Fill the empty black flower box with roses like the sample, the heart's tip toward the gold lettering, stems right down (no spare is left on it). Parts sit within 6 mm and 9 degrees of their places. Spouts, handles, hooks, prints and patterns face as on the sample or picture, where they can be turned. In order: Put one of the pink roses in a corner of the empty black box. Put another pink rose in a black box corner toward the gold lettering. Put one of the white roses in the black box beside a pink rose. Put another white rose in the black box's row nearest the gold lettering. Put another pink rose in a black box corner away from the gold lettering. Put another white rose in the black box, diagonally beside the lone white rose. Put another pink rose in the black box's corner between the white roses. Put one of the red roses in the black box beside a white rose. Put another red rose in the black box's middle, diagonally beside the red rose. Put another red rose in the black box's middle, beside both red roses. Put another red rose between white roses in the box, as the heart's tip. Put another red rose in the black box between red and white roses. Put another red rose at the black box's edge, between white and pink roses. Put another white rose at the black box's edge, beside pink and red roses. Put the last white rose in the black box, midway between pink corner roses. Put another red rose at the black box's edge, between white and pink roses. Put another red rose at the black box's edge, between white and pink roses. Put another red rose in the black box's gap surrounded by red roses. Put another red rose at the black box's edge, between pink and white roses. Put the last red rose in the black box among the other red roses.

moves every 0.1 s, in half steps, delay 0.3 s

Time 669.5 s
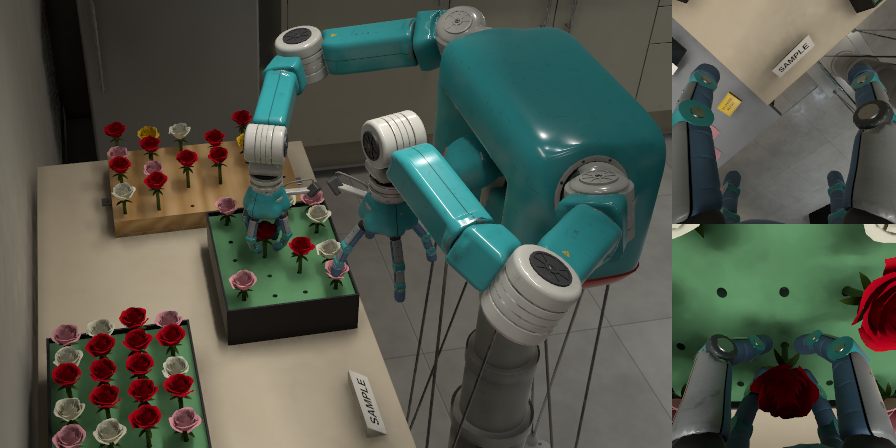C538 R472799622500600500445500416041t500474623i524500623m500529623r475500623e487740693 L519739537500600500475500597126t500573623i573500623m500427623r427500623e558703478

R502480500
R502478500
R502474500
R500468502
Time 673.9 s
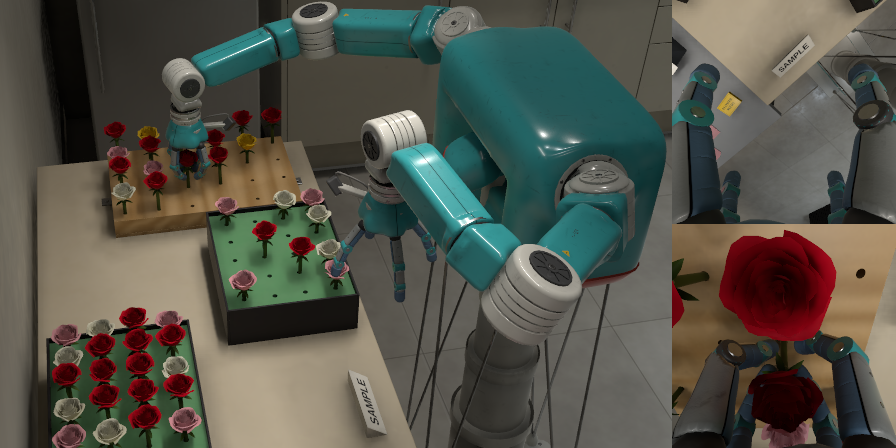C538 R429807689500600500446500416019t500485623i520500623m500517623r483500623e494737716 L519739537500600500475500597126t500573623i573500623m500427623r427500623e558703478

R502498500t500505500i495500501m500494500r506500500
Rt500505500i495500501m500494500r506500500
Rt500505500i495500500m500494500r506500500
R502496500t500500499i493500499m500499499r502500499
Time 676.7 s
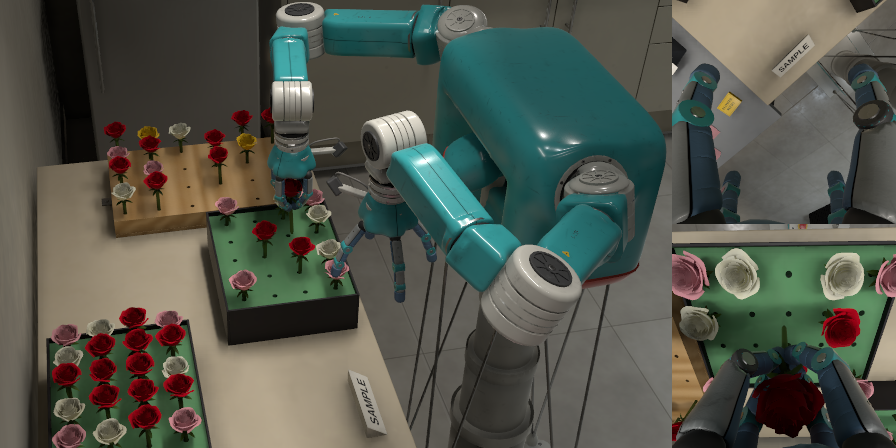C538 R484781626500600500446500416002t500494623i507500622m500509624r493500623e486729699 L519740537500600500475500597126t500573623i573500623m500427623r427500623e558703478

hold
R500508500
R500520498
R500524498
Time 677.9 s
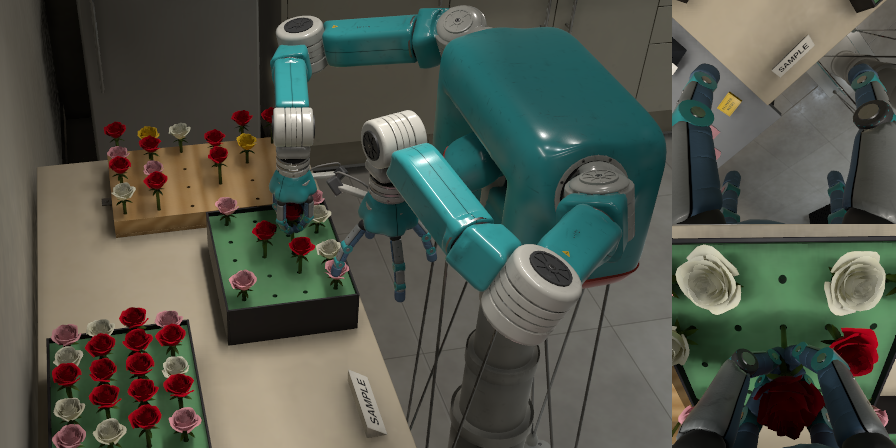C538 R484792625500600500445500416001t500494623i507500622m500509623r493500623e487736697 L519739537500600500475500597126t500573623i573500623m500427623r427500623e558703478

R506532501i484501490m499480487r519501488
R504530502i485501490m499480487r519501487
R502526502i485501490m499480487r519501488
R502516502i485501491m498480488r519501488
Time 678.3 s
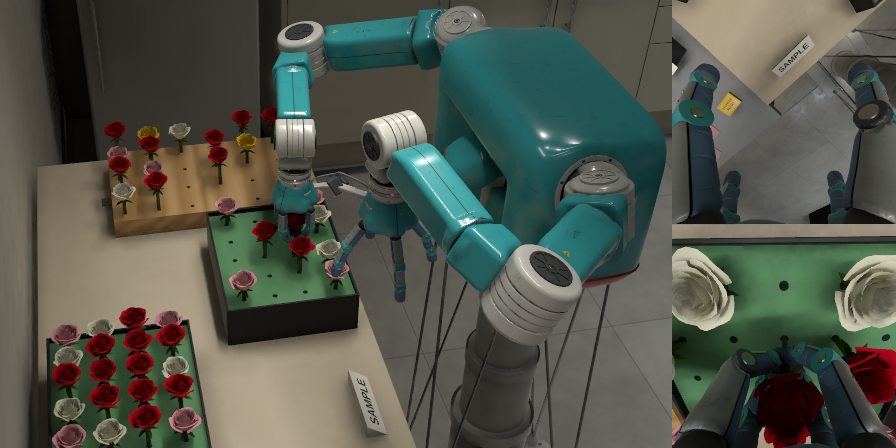C538 R485799625500600500445500416001t500495623i507500622m500509623r493500623e488740697 L519739537500600500475500597126t500573623i573500623m500427623r427500623e558703478

Ri485501491m498480487r519501488
Ri485501491m498480487r519501488
Ri485501491m498480487r519501488
Rt500508495i489501493m499485491r515501491
R502502502t500503498i496500498m500495497r505500497
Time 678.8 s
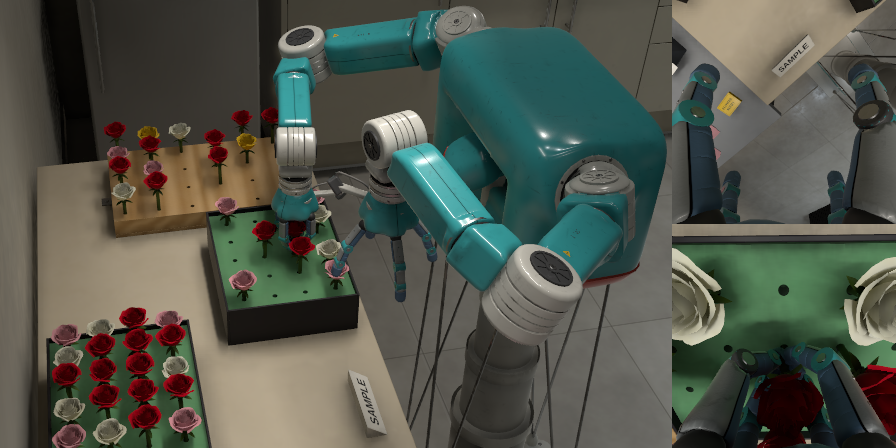C538 R485802625500600500446500416001t500495622i507500622m500509623r493500623e488742697 L519739537500600500475500597126t500573623i573500623m500427623r427500623e558703478

R502500502t500499500i501500500m500501500r499500500
R502496502t500498500i502500500m500502500r498500500
R502492502t500497500i503500500m500503500r497500500
R502490502t500496500i504500500m500504500r496500500
R502488500t500487500i512500500m500511499r488500499
R502486500t500480501i520500501m500518500r481500500
R500486500t500478501i522500501m500519500r479500500
R500484502t500485500i516500501
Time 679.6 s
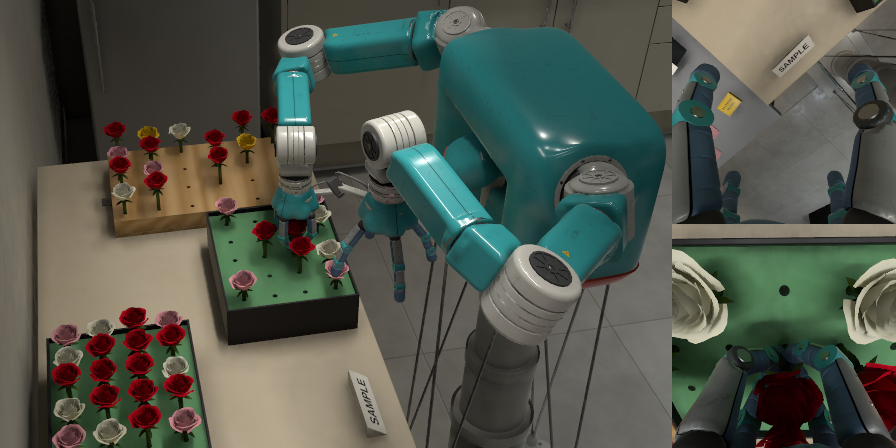C538 R485801625500600500445500416008t500491623i510500622m500513623r489500623e488742698 L519739537500600500475500597126t500573623i573500623m500427623r427500623e558703478

R502484502
R502482500
R502482500t500499500
R502480500
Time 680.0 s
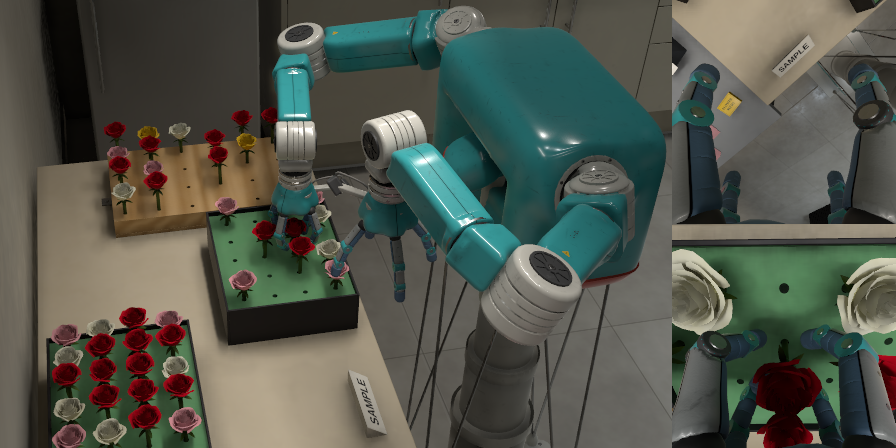C538 R485799625500600500445500416048t500469624i530500623m500530623r470500623e488740698 L519739537500600500475500597126t500573623i573500623m500427623r427500623e558703478

R502478500
R502474500
R502468502
R500454504
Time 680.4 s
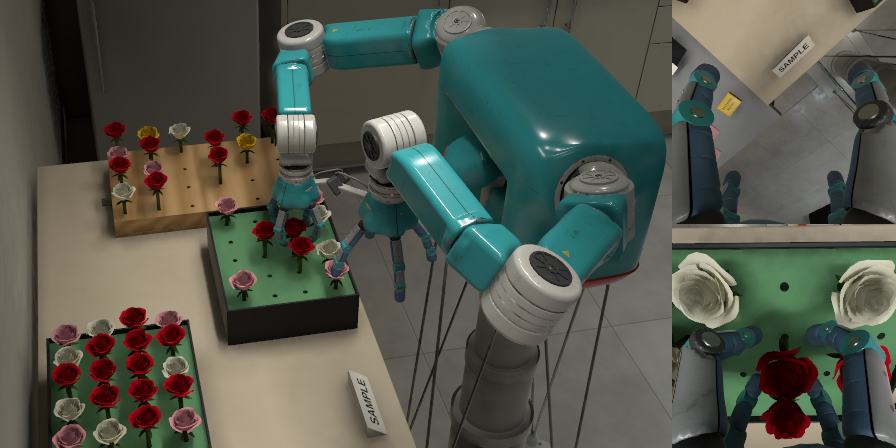C538 R485795625500600500445500416053t500467623i533500623m500533623r466500623e487738698 L519739537500600500475500597126t500573623i573500623m500427623r427500623e558703478

R495444513
R482450540
R466464567
R458478586e525468574
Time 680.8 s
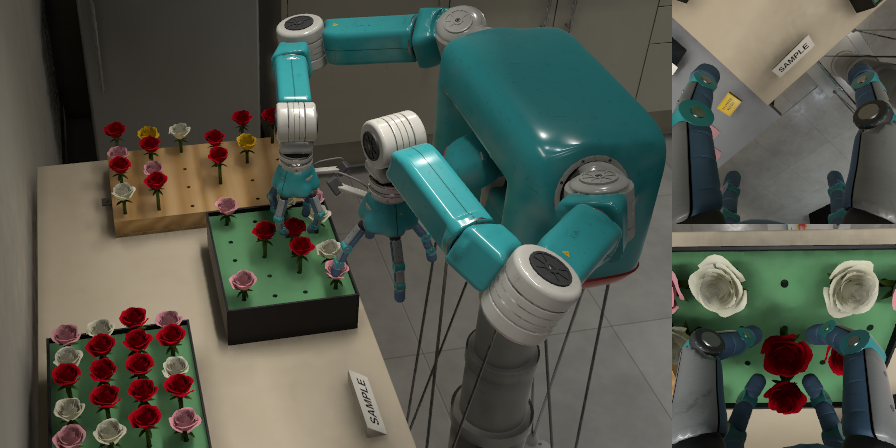C538 R485788626500600500445500416054t500467623i534500623m500534623r466500623e487735698 L519739537500600500475500597126t500573623i573500623m500427623r427500623e558703478

R452486593e531472575
R453492595
R453496595
R451498595
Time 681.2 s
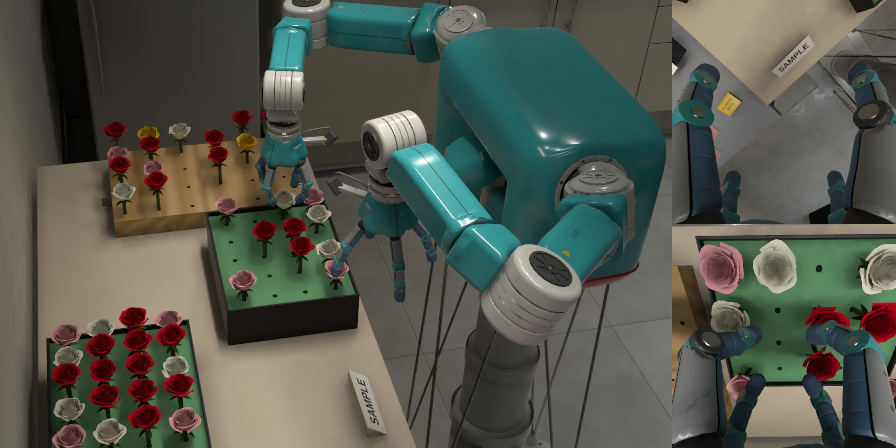C538 R478780639500600500445500416054t500467623i534500623m500534623r466500623e490728710 L519739537500600500475500597126t500573623i573500623m500427623r427500623e558703478

R451500597500500502500
R453502595
R453502595
R451504595
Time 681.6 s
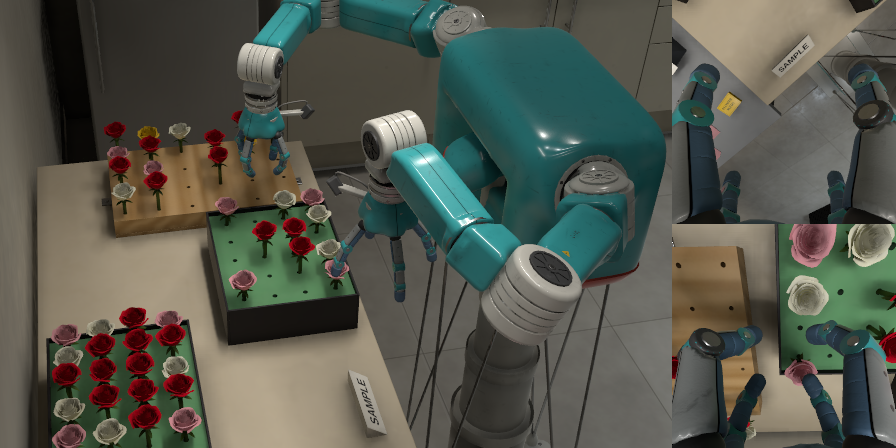C538 R467779660501600500445500416054t500467623i534500623m500534623r466500623e498724725 L519739537500600500475500597126t500573623i573500623m500427623r427500623e558703478

R451506595
R453510595
R454516593
R456526590e502502504
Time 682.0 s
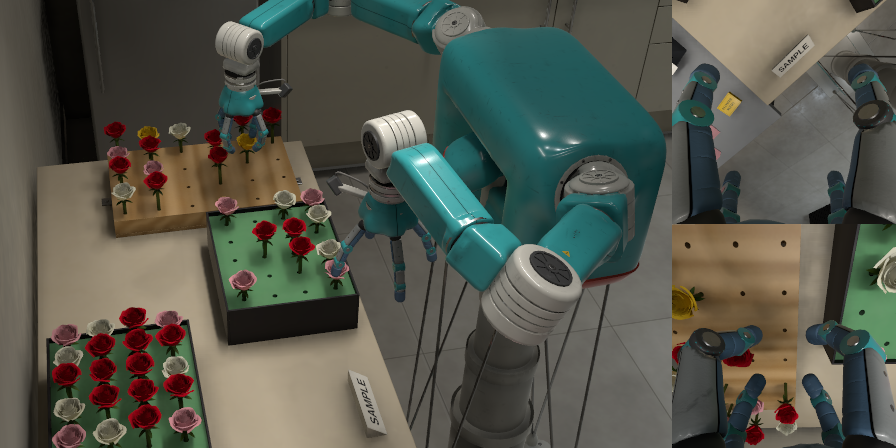C538 R456781681500600500445500416054t500467623i534500623m500534623r466500623e505722734 L519739537500600500475500597126t500573623i573500623m500427623r427500623e558703478

R459534580
R473548553
R488560523
R497550508
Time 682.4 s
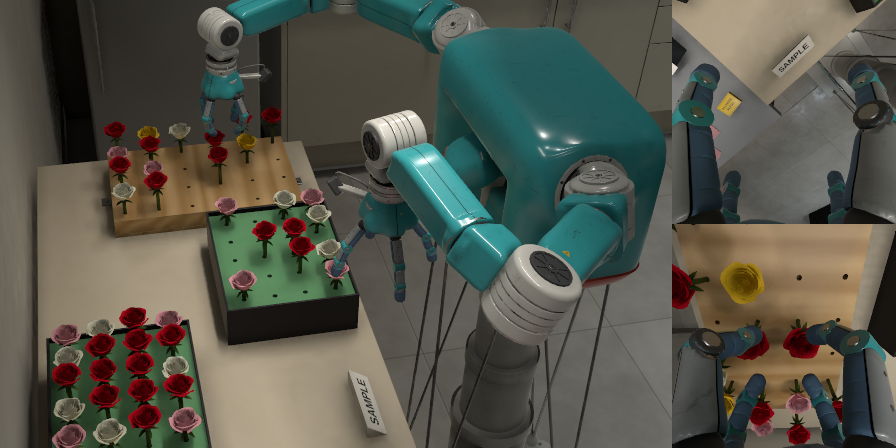C538 R445785702501600500445500416054t500467623i534500623m500534623r466500623e508722736 L519739537500600500475500597126t500573623i573500623m500427623r427500623e558703478

R500532502
R502512500
R502502500
R502498500
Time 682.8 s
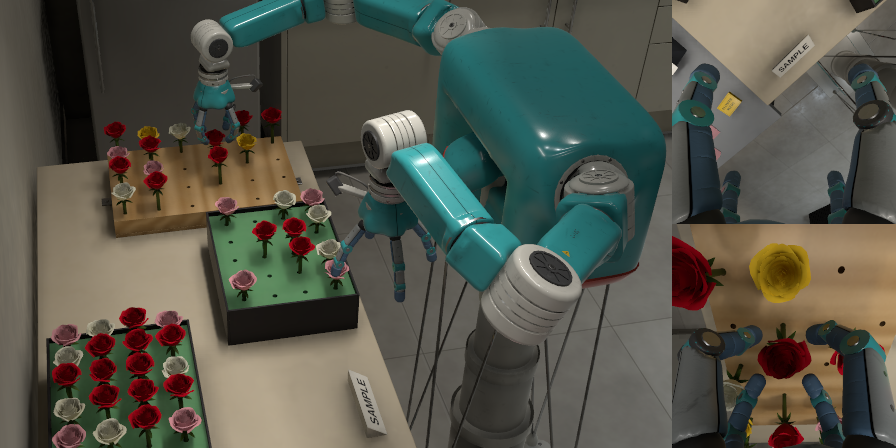C538 R441797709500600500446500416054t500467623i534500623m500534623r466500623e507727735 L519739537500600500475500597126t500573623i573500623m500427623r427500623e558703478

hold
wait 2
R502506500t500505500i495500500m500495500r505500500
R502514500
R502518500t500505500i495500500m500495500r505500500
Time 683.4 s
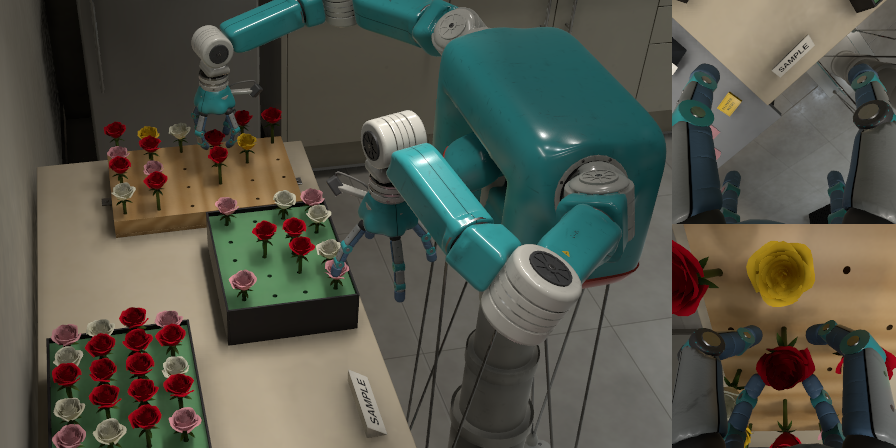C538 R441799709500600500445500416054t500467623i534500623m500534623r466500623e507728735 L519739537500600500475500597126t500573623i573500623m500427623r427500623e558703478

R502516502t500505500i494500500m500495500r505500500
R502512502t500505500i495500500m500495500r505500500
R500510500t500505500i495500500m500495500r505500500
R500510500t500505500i494500500m500495500r505500500
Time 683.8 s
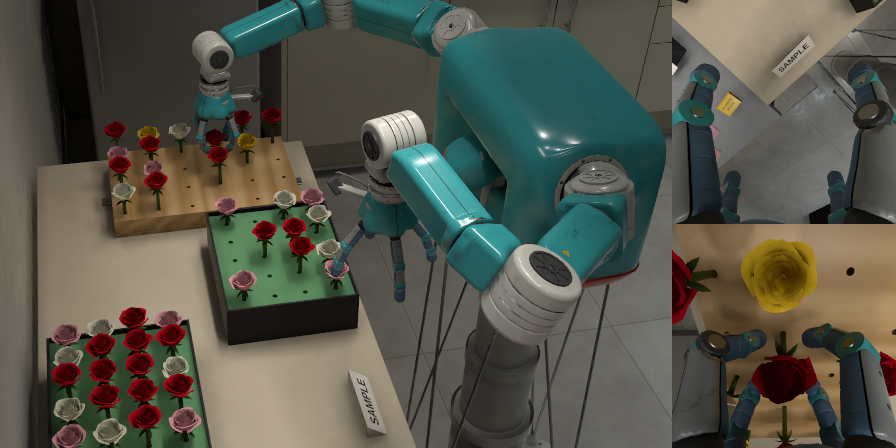C538 R442802709500600500446500416044t500472623i529500623m500529623r471500623e507730734 L519739537500600500475500597126t500573623i573500623m500427623r427500623e558703478

R502508500t500505500i494500500m500495500r505500500
R502506500t500505500i494500500m500495500r505500500
R502504500t500505500i494500500m500495500r505500500
R502504500t500505500i494500500m500494500r506500500
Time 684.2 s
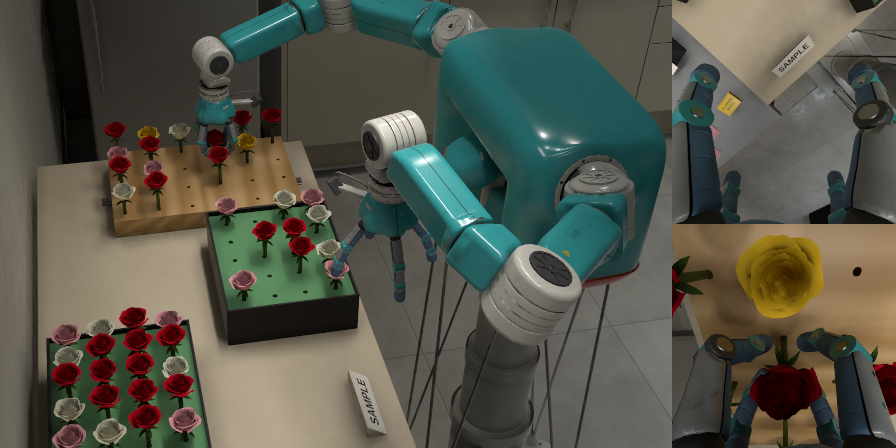C538 R441805709500600500445500416032t500478623i523500623m500524623r476500623e507731734 L519739537500600500475500597126t500573623i573500623m500427623r427500623e558703478

Rt500505500i494500500m500494500r506500500
R500500502t500505500i494500500m500494500r506500500
R500500502t500505500i494500500m500494500r506500500
R502500500t500505500i494500500m500494500r506500500
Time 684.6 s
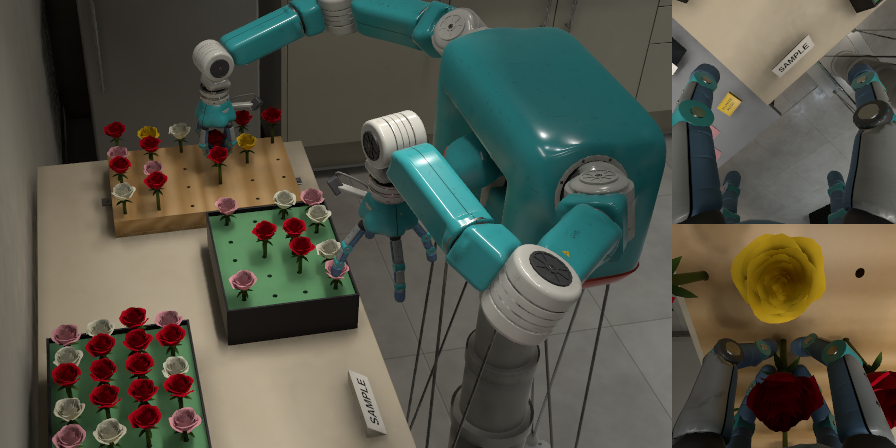C538 R442807709500600500446500416021t500484623i516500624m500518624r482500623e507732734 L519739537500600500475500597126t500573623i573500623m500427623r427500623e558703478

Rt500505500i494500499m500494499r506500499
R502498500t500505500i493500499m500494499r506500499
Rt500505500i494500499m500494499r506500499
Rt500502499i496500498m500496498r504500498
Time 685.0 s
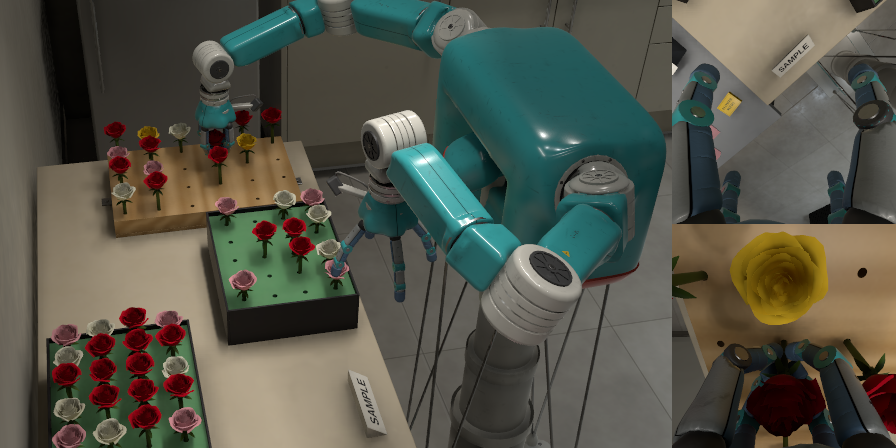C538 R441807709500600500445500416008t500490623i510500624m500511624r488500624e506733734 L519739537500600500475500597126t500573623i573500623m500427623r427500623e558703478

R502496500t500506495i489500493m500489493r511500493
R502482500t500511492i483500488m500483488r517500488
R502460500t500512492i482500487m500482488r518500488
R504430498i483500489m500483489
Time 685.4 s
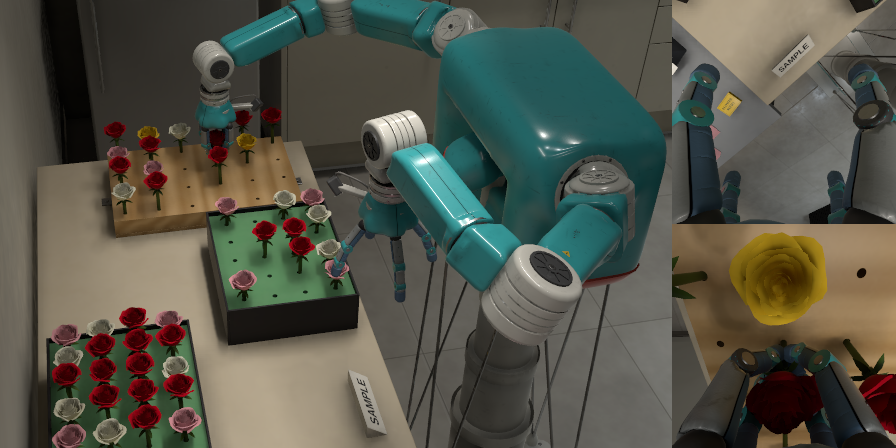C538 R442807709500600500446500416004t500492624i508500624m500509624r491500624e506733734 L519739537500600500475500597126t500573623i573500623m500427623r427500623e558703478

R509408491
R513396485
R520396476
R529400463e507454505
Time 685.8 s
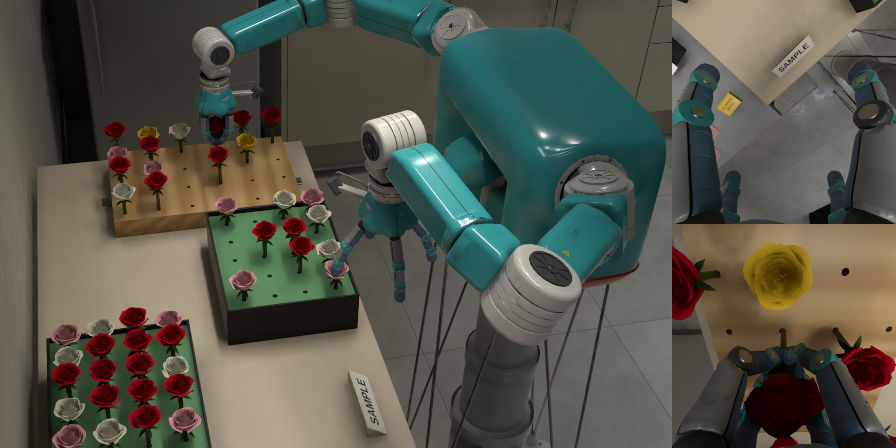C538 R442796708500600500445500416001t500493622i506500622m500508622r491500623e507729735 L519739537500600500475500597126t500573623i573500623m500427623r427500623e558703478

R538410450e506456503
R546428435
R555448425
R558466416
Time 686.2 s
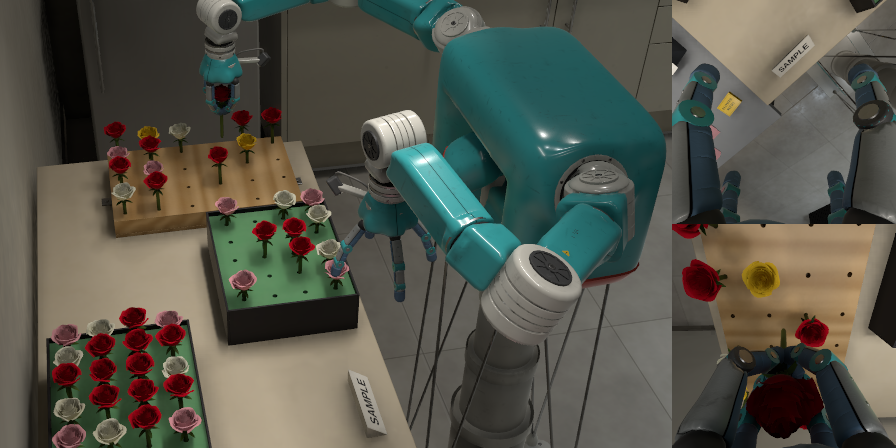C538 R447775702500600500445500416001t500493622i506500622m500508622r491500623e510719737 L519739537500600500475500597126t500573623i573500623m500427623r427500623e558703478

R562482412
R564492410
R564496412
R562496412
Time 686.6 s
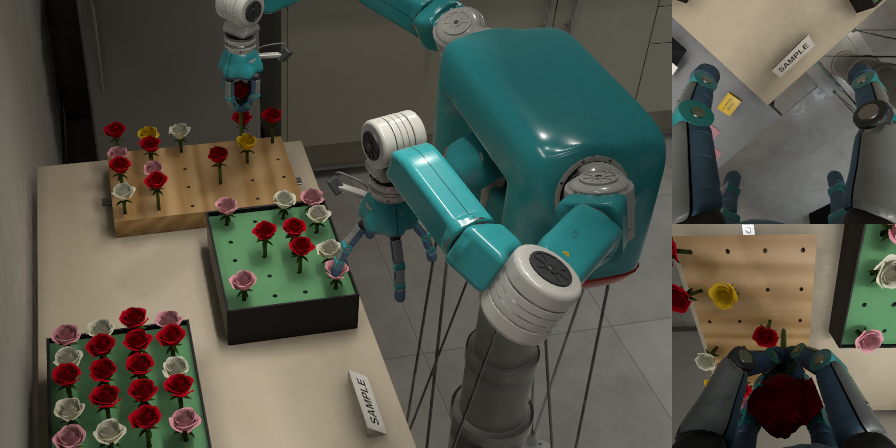C538 R459765684499600500445500416001t500493622i506500622m500508622r492500623e509714737 L519739537500600500475500597126t500573623i573500623m500427623r427500623e558703478

R562496410
R564500410e457510448
R564504410e457510444
R562512412e456514434
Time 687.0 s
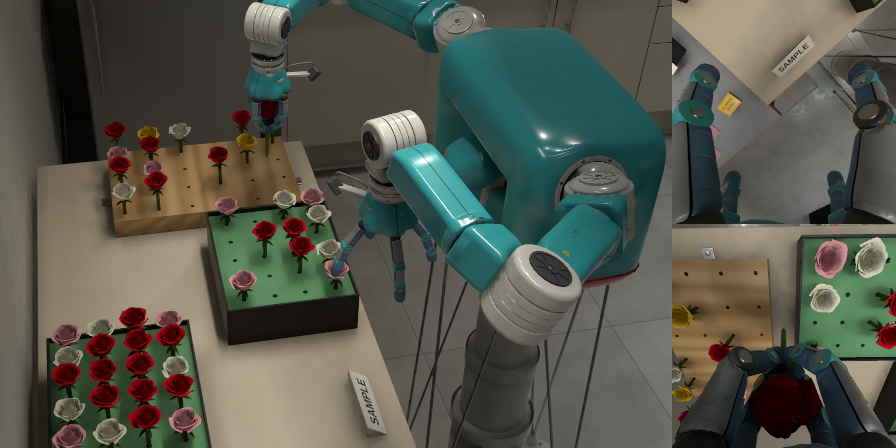C538 R472764664499600500445500416001t500493622i506500622m500508622r492500623e504715731 L519739537500600500475500597126t500573623i573500623m500427623r427500623e558703478

R562518414
R560528416
R555542423
R543554442
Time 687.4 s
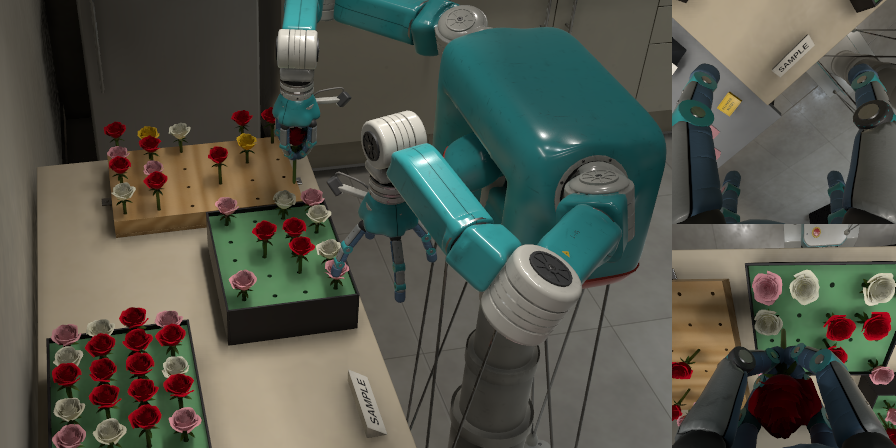C538 R486767644499600500445500416001t500493622i506500622m500508622r492500623e494718718 L519740537500600500475500597126t500573623i573500623m500427623r427500623e558703478

R529558463
R514548483
R505534493i484500490m499483490r518500489
R502516500m499483490
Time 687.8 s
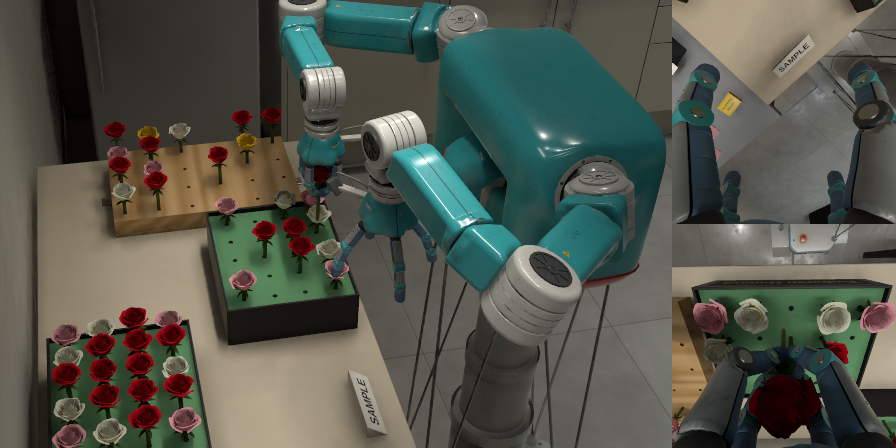C538 R497777629500600500445500416001t500493622i506500622m500508622r492500623e487725702 L519739537500600500475500597126t500573623i573500623m500427623r427500623e558703478

Rm499483490
Rm499483490
Rm499483490
R502498500m499483489
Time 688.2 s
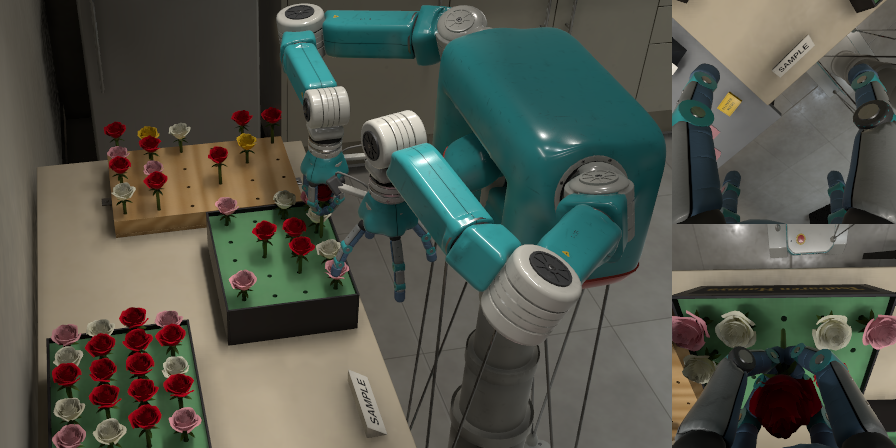C538 R498784628500600500445500416001t500493622i506500623m500508623r492500623e486731699 L519739537500600500475500597126t500573623i573500623m500427623r427500623e558703478

R504508500m499483489
R506518499m498483489
R506522499m498483490
R506524501m498483490
R504522502m498483489
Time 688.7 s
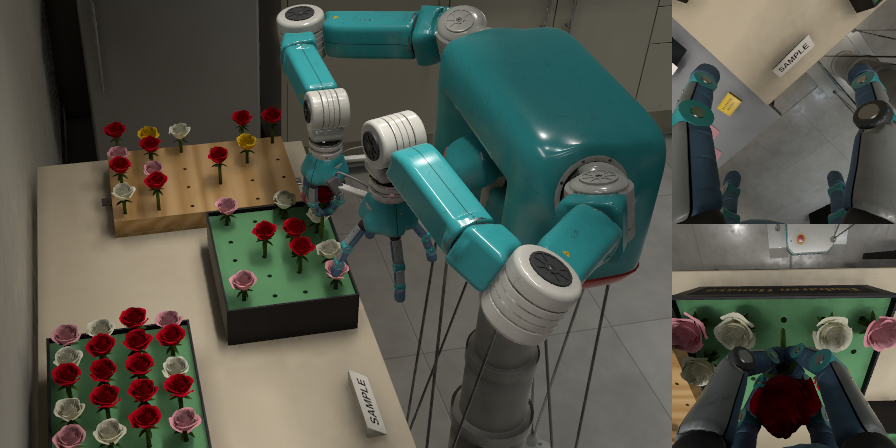C538 R498785628500600500445500416001t500493622i506500623m500508623r492500623e486731699 L519739537500600500475500597126t500573623i573500623m500427623r427500623e558703478

R502518500m498483489
R500518500m498483489
R502518500m498483489
R502522502t499510494m498483489
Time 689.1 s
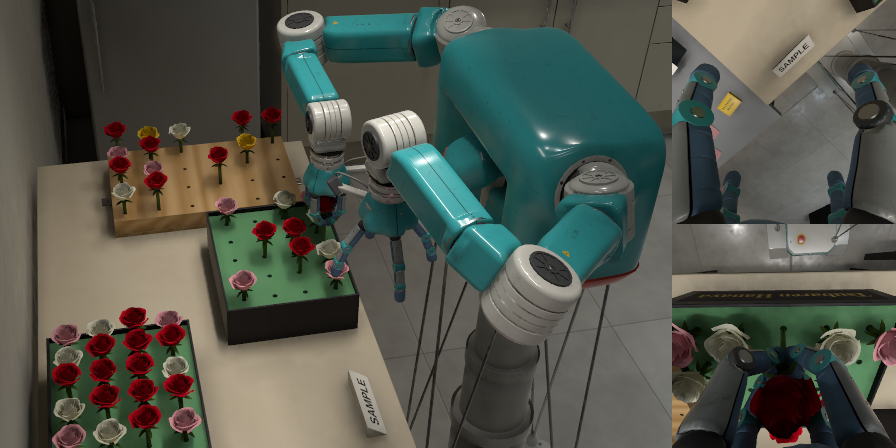C538 R499790628500600500445500416001t500493622i506500623m500508623r492500623e487735699 L519739537500600500475500597126t500573623i573500623m500427623r427500623e558703478

R502530502m498484489
R504534502m498484490
R504532502m498484490
R502530504t499510494m498484490
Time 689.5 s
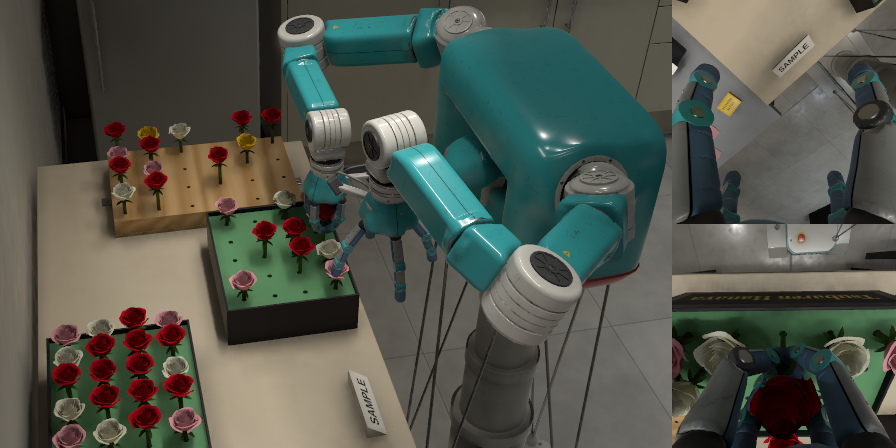C538 R499795628499600500445499416001t500493622i506500622m500508622r492500622e488737699 L519739537500600500475500597126t500573623i573500623m500427623r427500623e558703478

R502524504t499510494m498484490
R502514502t499510494m498484490
Rt499510494m498484490
Rt499510494m498484490
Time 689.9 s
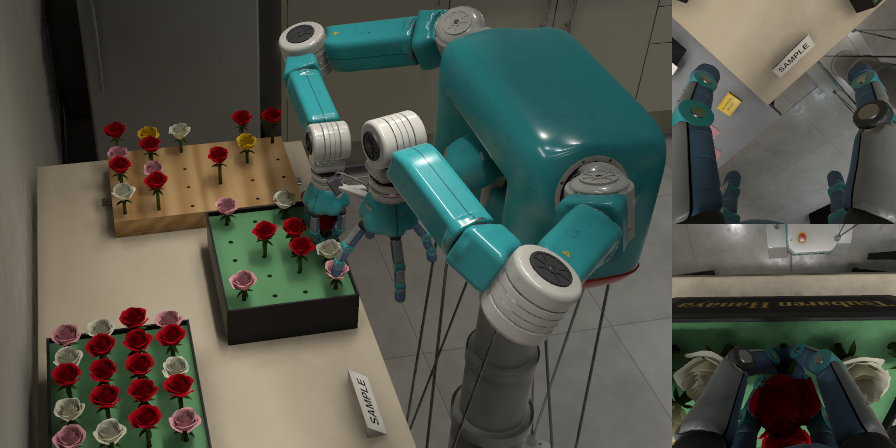C538 R499801628499600500445499416001t500493622i506500622m500508622r492500622e489741700 L519739537500600500475500597126t500573623i573500623m500427623r427500623e558703478

R502504502t499510494m498484490
Rt499508496i488500493m498487493r514500492
R502500502t500503499i496500498m499496498r505500498
R502498502t500499500i501500500m500501500r499500500
R502494502t500498500i502500500m500502500r498500500
R502492502t500497500i503500500m500503500r497500500
R502490500t500496499i504500499m500503499r496500499
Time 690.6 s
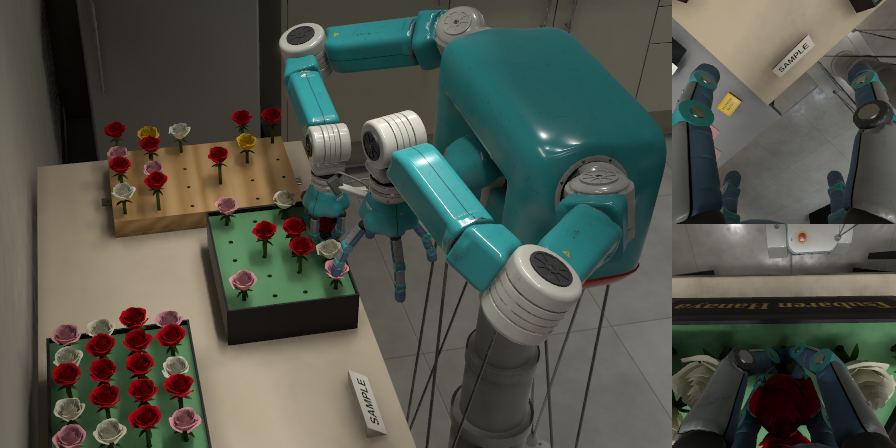C538 R499802628499600500445499416002t500493623i507500623m500508623r491500623e489742700 L519739537500600500475500597126t500573623i573500623m500427623r427500623e558703478

R502486500t500488500i513500500m500513499r488500500
R502486500t500480500i521500500m500520500r480500500
R500486502t500479501i522500501m500520501r480500501
R500484502m500514501
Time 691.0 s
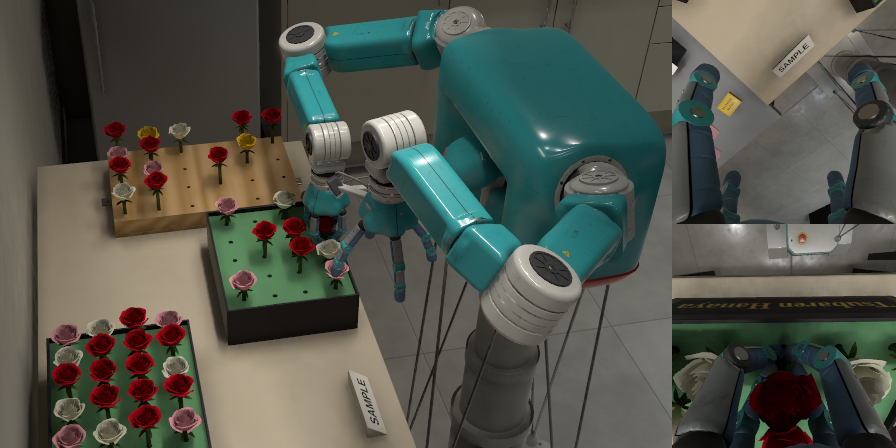C538 R499801628500600500445500416009t500489622i510500622m500512622r488500622e489741700 L519739537500600500475500597126t500573623i573500623m500427623r427500623e558703478

R502484500
R502484500
R502482500
R502480500m500501500
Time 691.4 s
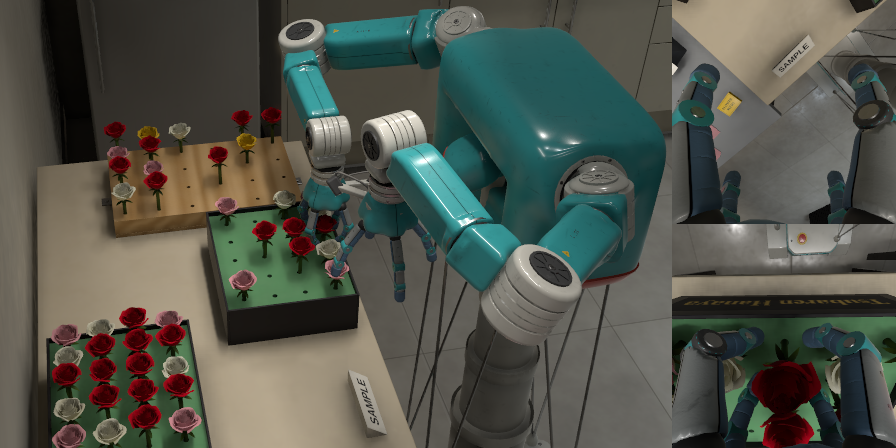C538 R499798628500600500445499416050t500468623i531500623m500531623r468500623e488740700 L519739537500600500475500597126t500573623i573500623m500427623r427500623e558703478

R502480500
R502474500
R502468502
R500456504
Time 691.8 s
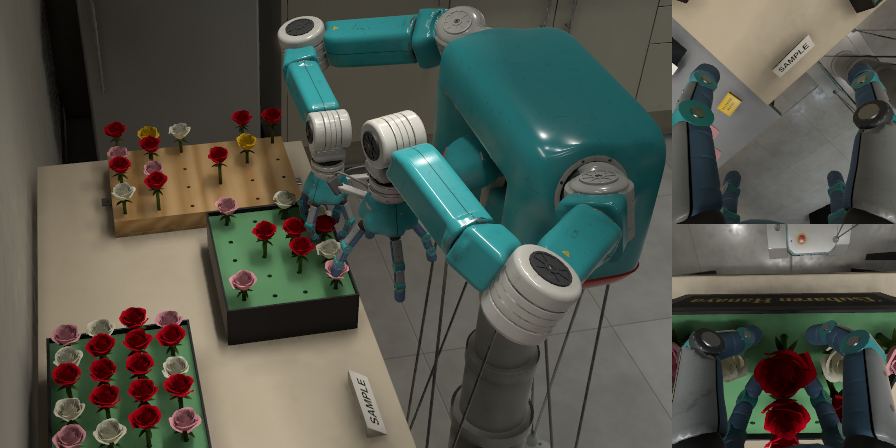C538 R499794628500600500445499416053t500466623i533500623m500533623r467500623e488738700 L519739537500600500475500597126t500573623i573500623m500427623r427500623e558703478

R497446510
R485452536
R474464563
R466476584
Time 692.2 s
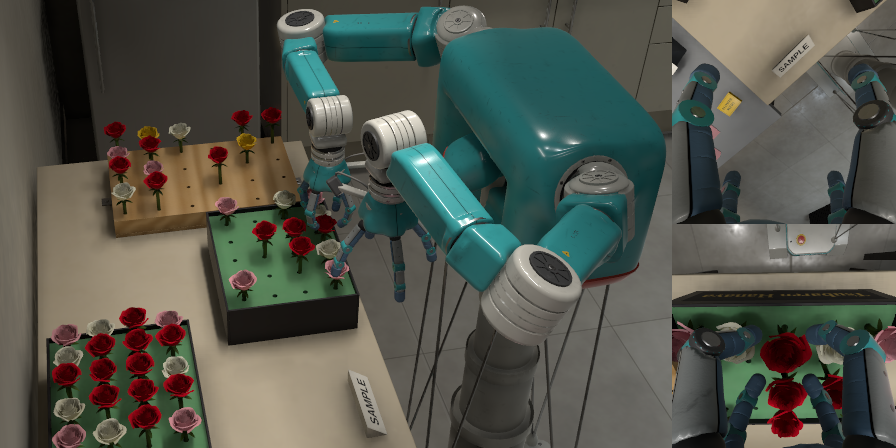C538 R499786629500600500445499416054t500466623i533500623m500534623r467500623e487734700 L519739537500600500475500597126t500573623i573500623m500427623r427500623e558703478

R462486592
R461492594
R460494592e553468577
R458496592e555466569
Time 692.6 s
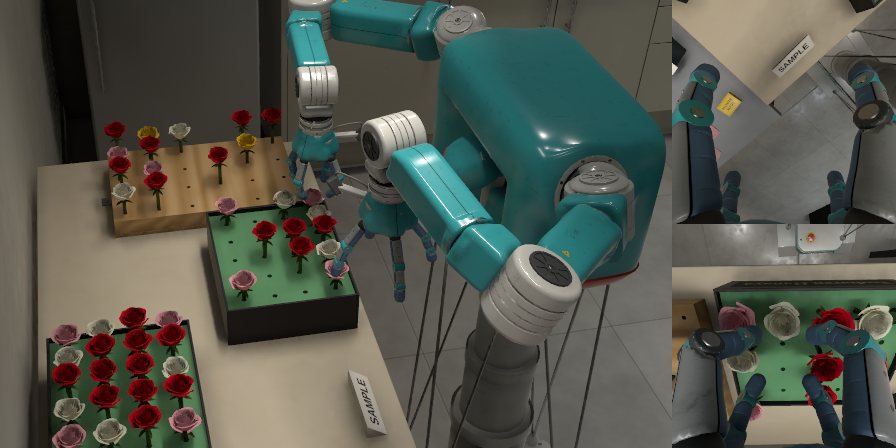C538 R492780643500600500445499416054t500466623i533500623m500534623r466500623e491727713 L519739537500600500475500597126t500573623i573500623m500427623r427500623e558703478

R459498594
R461498594
R460500592
R460500592
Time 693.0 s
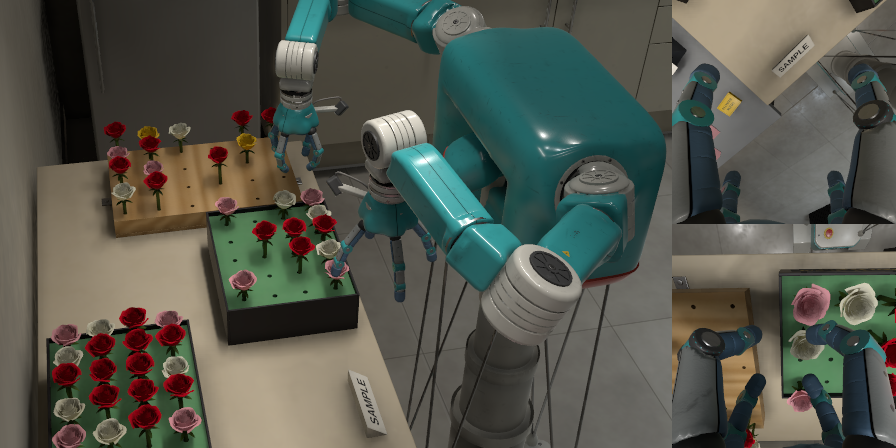C538 R483779664500600500445500416054t500466623i533500623m500534623r466500623e503720731 L519739537500600500475500597126t500573623i573500623m500427623r427500623e558703478

R461500594
R461502594
R460506592
R460506592
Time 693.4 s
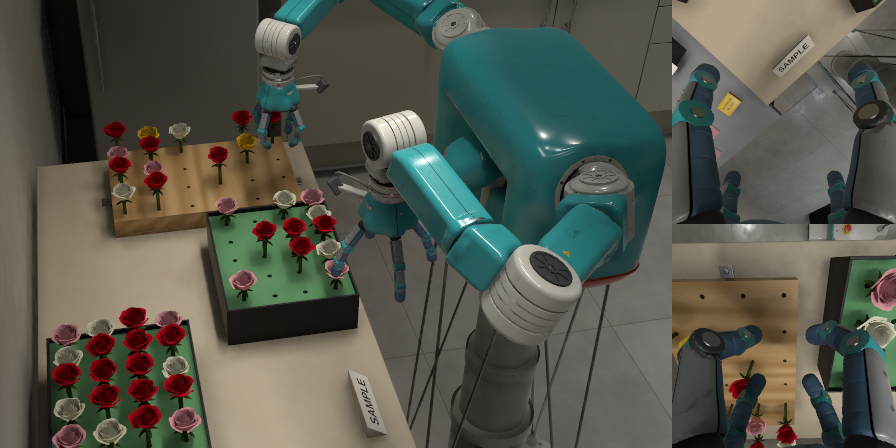C538 R474780685500600500445500416054t500466623i533500623m500534623r466500623e515715742 L519739537500600500475500597126t500573623i573500623m500427623r427500623e558703478

R460508592
R460512592
R460516592
R464526586
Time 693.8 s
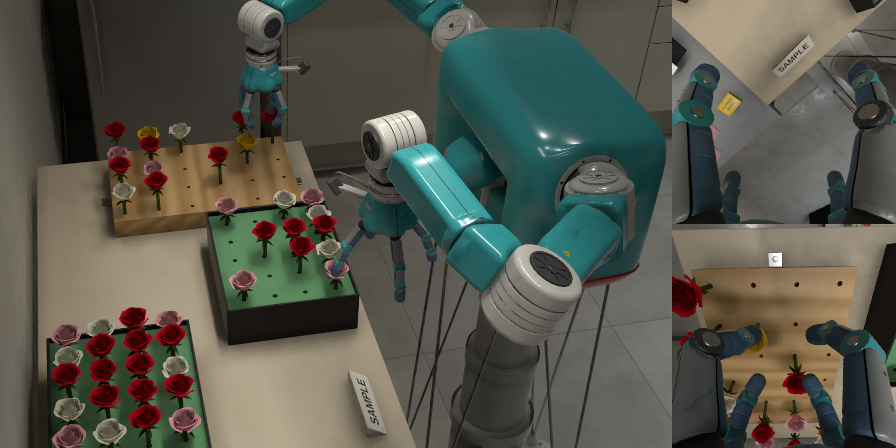C538 R465781705500600500445500416054t500466623i533500623m500534623r466500623e522712746 L519739537500600500475500597126t500573623i573500623m500427623r427500623e558703478

R469534573e487516495
R480548546
R490554519
R499546506
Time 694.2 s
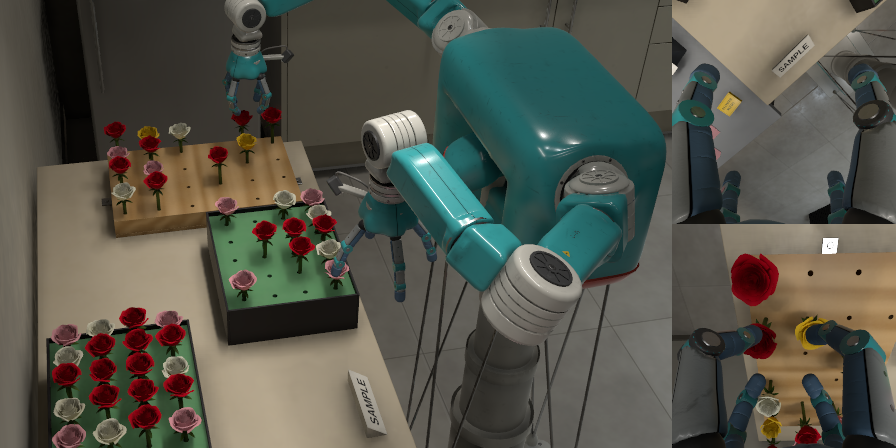C538 R457787725501600499445500416054t500466623i533500623m500534623r466500623e523714747 L519739537500600500475500597126t500573623i573500623m500427623r427500623e558703478

R500528502
R502514500
hold
hold
